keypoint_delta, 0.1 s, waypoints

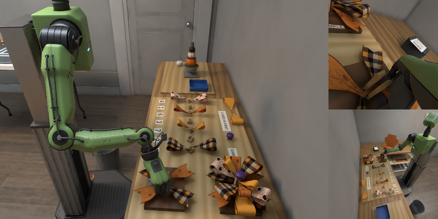R -14 738 583, -1 100 3, 47 3 -88, 15, tips 17 26 107, 17 67 108, 6 43 74, -10 40 66. Base. Camera 1593, 0 54 84, 100 0 0

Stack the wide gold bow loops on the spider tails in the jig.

R500500501498500501502500494t500500500i500500500m500500500r500500500 B500500500
